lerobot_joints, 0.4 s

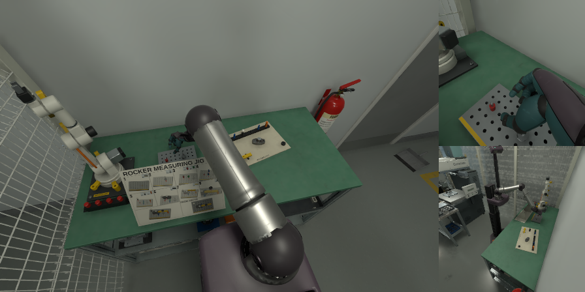R joints -19 75 -13 68 -82 -41 101, 652 271 114, -22 48 -85, 90 43 1, 20, tips 15 22 124, 15 71 125, 6 43 75, -10 40 66, -21 39 60. Torso joints 909. Base. Head -11 53. Camera 16 141 927, 59 -12 -80, -20 -98 0
{"j1.pos": -19.1, "j2.pos": 75.0, "j3.pos": -12.7, "j4.pos": 68.5, "j5.pos": -81.5, "j6.pos": -41.0, "j7.pos": 100.9, "grip.pos": 21, "thumb_x.pos": 14.9, "thumb_y.pos": 22.4, "thumb_z.pos": 123.9, "index_x.pos": 15.2, "index_y.pos": 71.1, "index_z.pos": 125.3, "middle_x.pos": 6.2, "middle_y.pos": 43.2, "middle_z.pos": 74.5, "ring_x.pos": -9.8, "ring_y.pos": 40.5, "ring_z.pos": 66.1, "little_x.pos": -21.4, "little_y.pos": 38.6, "little_z.pos": 59.9, "t1.pos": 909.4, "forward.pos": 0.0, "left.pos": 0.0, "turn_left.pos": 0.0, "pan.pos": -11.5, "tilt.pos": 52.7}

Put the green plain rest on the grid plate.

{"j1.pos": -15.2, "j2.pos": 68.8, "j3.pos": -13.2, "j4.pos": 81.1, "j5.pos": -64.5, "j6.pos": -32.3, "j7.pos": 90.9, "grip.pos": 20, "thumb_x.pos": 15.0, "thumb_y.pos": 22.2, "thumb_z.pos": 123.9, "index_x.pos": 15.0, "index_y.pos": 70.8, "index_z.pos": 125.2, "middle_x.pos": 6.2, "middle_y.pos": 43.2, "middle_z.pos": 74.1, "ring_x.pos": -9.9, "ring_y.pos": 40.3, "ring_z.pos": 65.3, "little_x.pos": -21.2, "little_y.pos": 38.6, "little_z.pos": 59.9, "t1.pos": 909.4, "forward.pos": 0.0, "left.pos": -0.1, "turn_left.pos": 0.0, "pan.pos": -11.5, "tilt.pos": 52.7}
